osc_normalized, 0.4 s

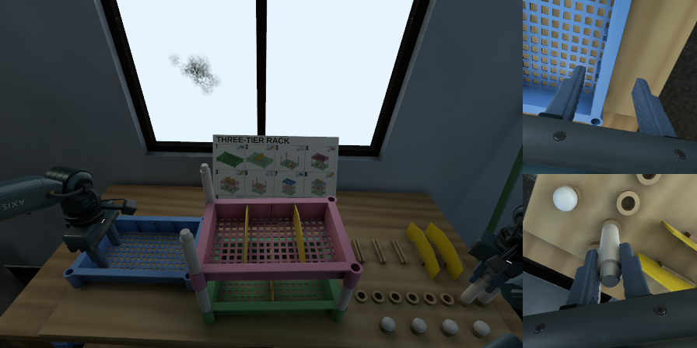R 218 -627 112, 0 0 -100, 93 36 0, 22. L 583 168 159, 0 0 -100, -92 40 0, 50. Base. Head -22 37. Camera 110 -32 663, 75 -29 -60, -37 -93 0

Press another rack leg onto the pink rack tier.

[0.000, -0.001, 0.089, 0.000, 0.000, 0.000, 1.00, 0.000, 0.000, 0.000, 0.000, 0.000, 0.000, 0.09, 0.000, 0.000, 0.000, 0.000, 0.000]
